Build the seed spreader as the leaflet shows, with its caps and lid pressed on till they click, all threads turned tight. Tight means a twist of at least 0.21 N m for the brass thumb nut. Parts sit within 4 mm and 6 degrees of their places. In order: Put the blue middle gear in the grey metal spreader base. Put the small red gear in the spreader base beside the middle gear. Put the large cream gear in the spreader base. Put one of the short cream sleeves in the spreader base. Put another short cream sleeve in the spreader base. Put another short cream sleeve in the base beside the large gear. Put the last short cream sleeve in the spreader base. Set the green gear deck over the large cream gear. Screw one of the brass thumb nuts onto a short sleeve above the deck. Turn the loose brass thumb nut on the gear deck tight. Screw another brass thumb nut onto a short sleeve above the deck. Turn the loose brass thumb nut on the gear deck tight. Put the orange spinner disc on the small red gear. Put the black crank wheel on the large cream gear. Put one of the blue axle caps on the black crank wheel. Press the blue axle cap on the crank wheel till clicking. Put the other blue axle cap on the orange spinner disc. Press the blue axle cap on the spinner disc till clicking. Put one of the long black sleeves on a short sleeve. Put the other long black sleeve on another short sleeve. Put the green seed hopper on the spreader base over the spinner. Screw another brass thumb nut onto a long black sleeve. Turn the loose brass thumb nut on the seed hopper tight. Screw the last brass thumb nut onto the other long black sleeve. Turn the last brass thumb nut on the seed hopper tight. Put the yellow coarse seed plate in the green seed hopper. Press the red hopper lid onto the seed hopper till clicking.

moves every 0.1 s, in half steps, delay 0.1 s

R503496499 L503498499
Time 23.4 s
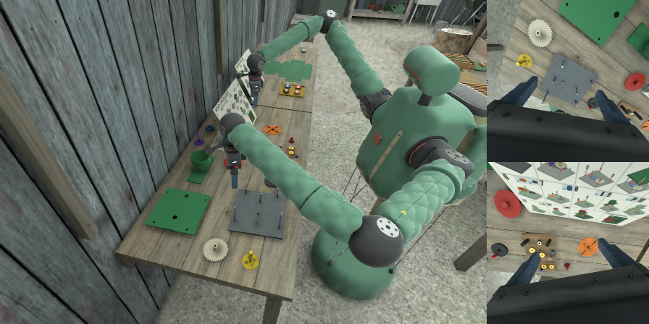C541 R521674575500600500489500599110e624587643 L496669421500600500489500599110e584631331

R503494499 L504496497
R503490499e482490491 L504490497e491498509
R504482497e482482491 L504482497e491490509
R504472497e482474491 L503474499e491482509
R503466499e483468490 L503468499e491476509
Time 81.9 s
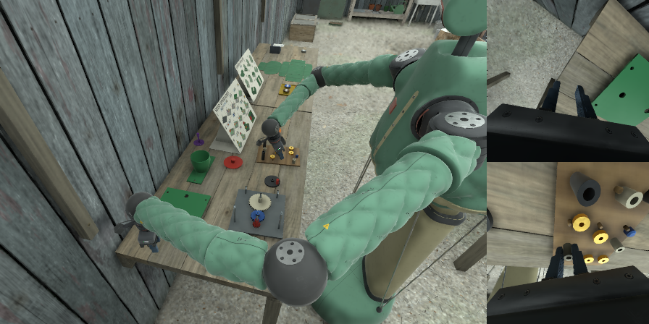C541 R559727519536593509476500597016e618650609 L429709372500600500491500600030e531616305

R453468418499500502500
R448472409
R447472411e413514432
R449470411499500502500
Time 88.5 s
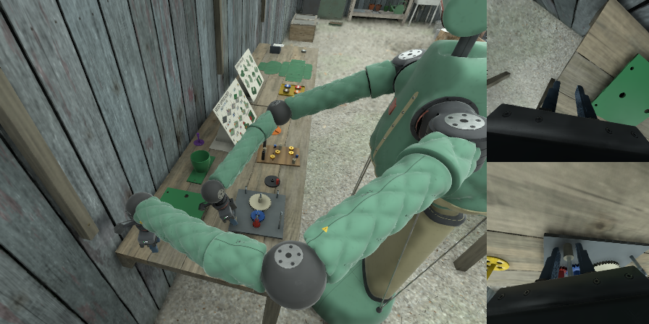C541 R497731417536593509476500597030e550653513 L429709372500600500491500600030e531616305

R502472501
R502448501
R504426502
R504408502e483460498
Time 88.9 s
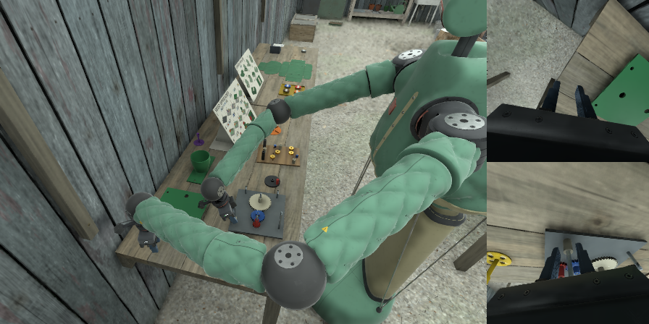C541 R497726417536593509476500597030e550651514 L429709372500600500491500600030e531616305

R504400502e479454497
R512406512
R527418531
R544446557
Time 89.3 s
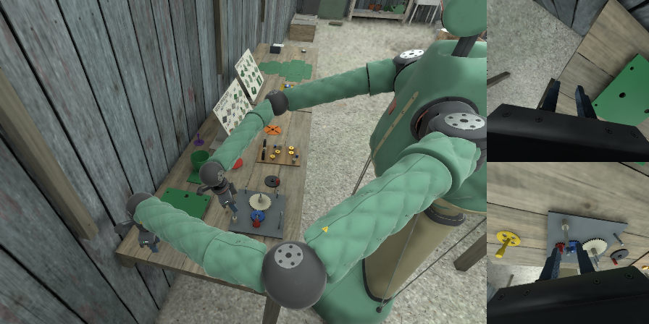C541 R498707417536593509476500597030e547643520 L429709372500600500491500600030e531616305

R560478578
R571504587e530514585
R574516591e535514588
R571516587
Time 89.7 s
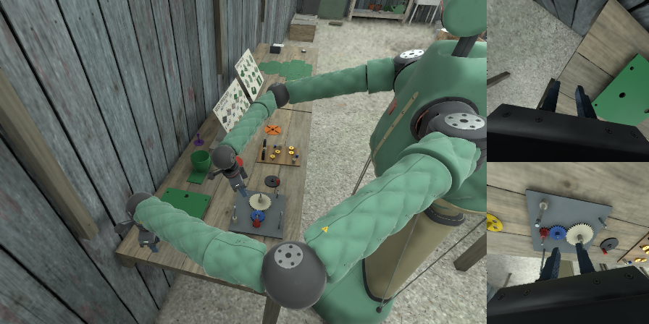C541 R509701432536593509476500597030e552642538 L429709373500600500491500600030e531616305

R571518587
R573518588
R573518588
R573516588e552506581
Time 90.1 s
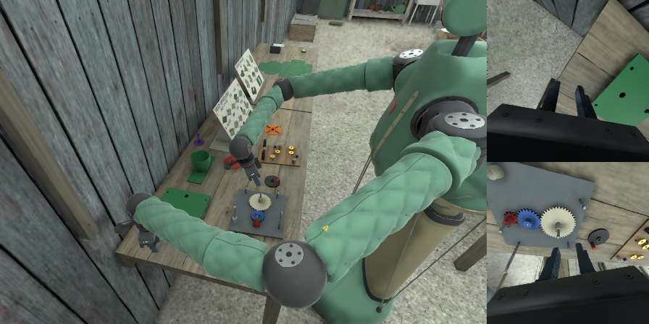C541 R524705450536593509476500597030e562645559 L429709372500600500491500600030e531616305

R570516589e553502579
R572516590e559502577
R573516588e564502575
R569514586
